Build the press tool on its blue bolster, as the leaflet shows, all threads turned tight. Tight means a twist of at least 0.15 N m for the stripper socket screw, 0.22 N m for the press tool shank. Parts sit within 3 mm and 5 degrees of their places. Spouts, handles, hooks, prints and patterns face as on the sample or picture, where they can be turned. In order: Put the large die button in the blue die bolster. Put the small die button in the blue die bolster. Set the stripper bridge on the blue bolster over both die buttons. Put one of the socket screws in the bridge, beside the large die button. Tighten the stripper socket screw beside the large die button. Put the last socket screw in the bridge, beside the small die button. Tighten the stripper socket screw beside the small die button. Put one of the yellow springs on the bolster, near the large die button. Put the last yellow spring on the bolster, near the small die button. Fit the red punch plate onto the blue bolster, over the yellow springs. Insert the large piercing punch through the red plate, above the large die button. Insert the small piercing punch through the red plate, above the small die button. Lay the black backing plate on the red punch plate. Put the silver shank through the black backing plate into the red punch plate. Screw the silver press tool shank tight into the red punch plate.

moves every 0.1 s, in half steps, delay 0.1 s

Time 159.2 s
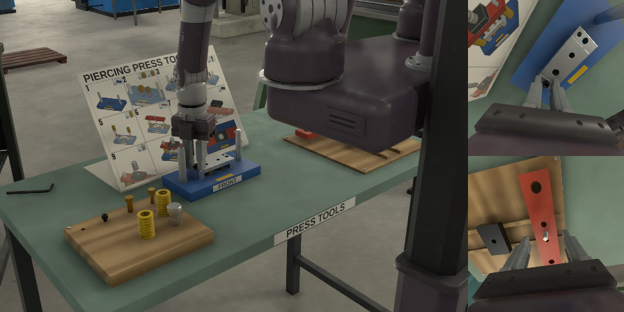C524 R568641625499600499438500579064e578523591 L475641547500600500598500482020e491522518

L499498497502436501500
L499498497502476501500
L499498497500496500500
L501498498500500500480
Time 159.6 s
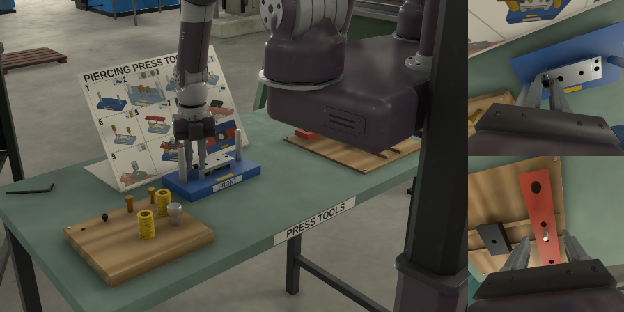C524 R568641625499600499438500579064e578523591 L475641547500600501598500521020e491522518

hold
hold
hold
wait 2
L499498497500544500500
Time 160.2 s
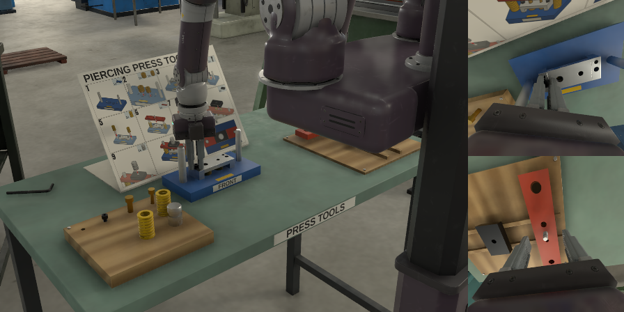C524 R568641625499600499438500579064e578523591 L475641547500600501598500521012e491522518

L499498497500590500500
L499498497500606500500
L499498497500608500500
L499498497500608500500
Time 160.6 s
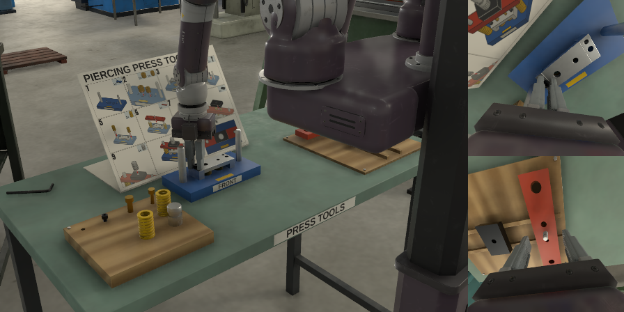C524 R568641625499600499438500579064e578523591 L475641547500600501592500461012e491522518

L499498497502608501500
L499498497502608501500
L499498497500608500500
L499498497500608500500
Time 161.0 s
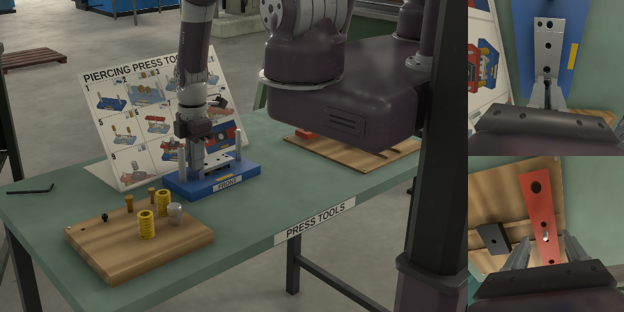C524 R568641625499600499438500579064e578523591 L475641547500600501536501407012e491522518

L499498497500608500500
L499498497500608500500
L499498497502606501500
L499498497502606501500
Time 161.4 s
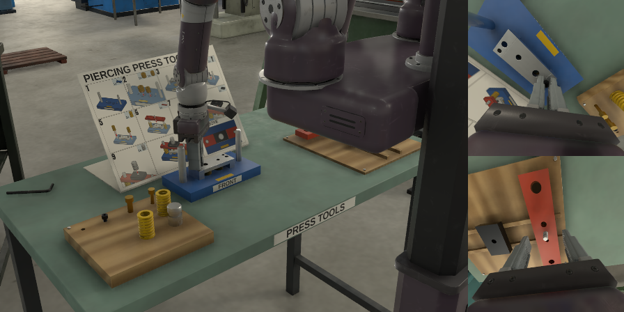C524 R568641625499600499438500579064e578523591 L475641547500600501459501409012e491522518

L499498497500608500500
L499500497499608502500
L499500497502608501500
L499500497502608501500
